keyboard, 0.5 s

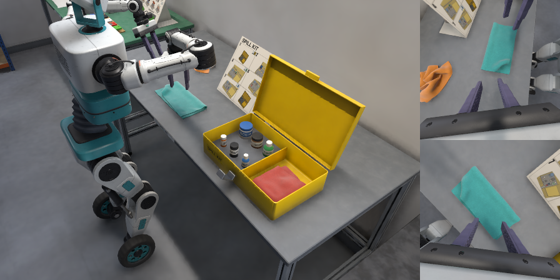R -152 869 1411, 2 99 12, 96 1 -28, 66. L -284 833 1653, 35 90 -25, -59 0 -81, 45. Base. Camera 994, -1 65 76, 100 1 0

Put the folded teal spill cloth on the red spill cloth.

R> a2 f27 w30 k3 e18 j2 z9
